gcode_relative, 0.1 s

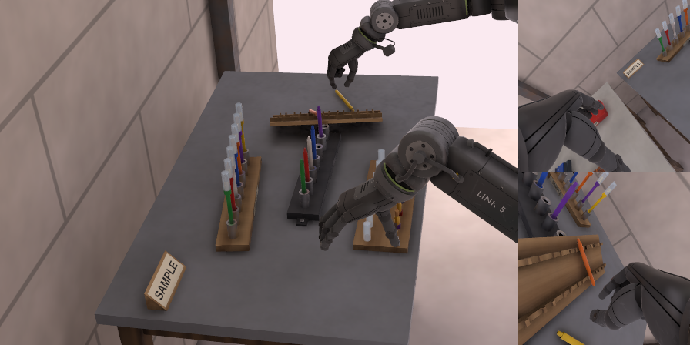R 532 -447 889, 13 -11 -99, 90 42 7, 10, tips 12 24 105, 13 55 106, 5 37 63, -8 34 55, -18 33 50. L 363 436 1117, 0 0 -100, -100 0 0, 81, tips 13 10 103, 18 -89 104, 3 -90 105, -11 -90 102, -24 -88 86. Base. Camera 217 1435 1929, 23 -80 -56, -97 -22 -9

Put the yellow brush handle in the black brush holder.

T1 G91 G1 X-1.5 Y-7.3 Z-4.4 A-3.5 B-0.7 C0.9 S9.6
